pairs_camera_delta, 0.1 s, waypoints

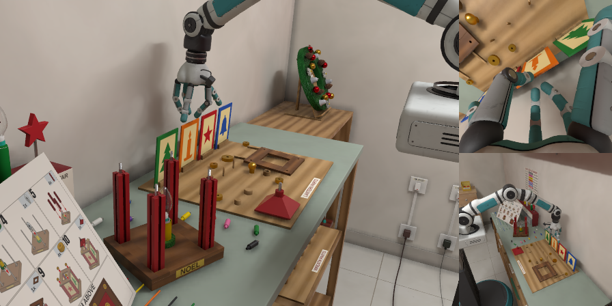R -113 -121 1305, -12 92 36, -91 -25 34, 20, tips 0 -18 146, 112 -36 130, 11 14 147, -11 14 146, -113 -36 129. Base. Camera 526, 6 -94 -34

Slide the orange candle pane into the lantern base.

position x=-3 y=+21 z=+8 grip=+1 thumb thumb_x=+0 thumb_y=+0 thumb_z=+0 index index_x=+2 index_y=-1 index_z=-1 middle middle_x=+0 middle_y=+0 middle_z=-1 ring ring_x=+0 ring_y=+0 ring_z=+0 little little_x=+0 little_y=+0 little_z=+0 | base forward=+1 left=+0 turn_left=+0.0
